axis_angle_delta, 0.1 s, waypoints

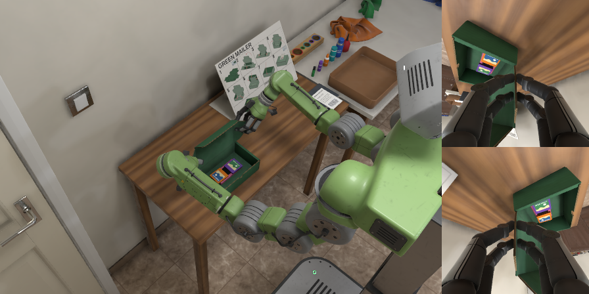R 638 -111 918, 26 54 -80, -86 50 5, 0, tips 18 -5 146, 18 7 146, -18 8 146, -18 -6 146. L 643 144 919, 24 -55 -80, 88 47 -5, 0, tips 18 6 146, 18 -7 146, -18 -7 146, -18 6 146. Base. Camera -48 728 2182, 42 -45 -79, -72 -69 0

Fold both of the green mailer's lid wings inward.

right position: -0.5 0.6 0.2; rotation: -0.03 0.08 -1.00 14.1; thumb: 0.0 1.7 -0.9; index: 0.0 -2.3 -1.3; middle: 0.0 -2.4 -1.3; ring: 0.0 2.4 -1.4
left position: -0.6 -0.6 0.1; rotation: 0.04 0.08 1.00 14.0; thumb: 0.0 -1.8 -1.0; index: 0.0 2.4 -1.4; middle: 0.0 2.6 -1.5; ring: 0.0 -2.3 -1.4
base: 0.0 0.0 0.0
